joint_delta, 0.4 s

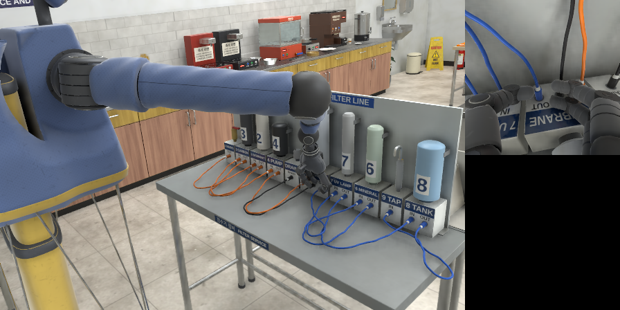R joints 83 47 -106 93 -52 -12 47, 859 -299 55, 28 13 -95, 6 99 15, 26, tips 0 -25 160, 15 24 160, -15 23 160. Torso joints 862. Camera -226 -1322 788, 52 77 -36, 81 -59 -8

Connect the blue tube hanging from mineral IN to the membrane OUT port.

R556565495634448483567501t500500499i500500500m500501500 T496
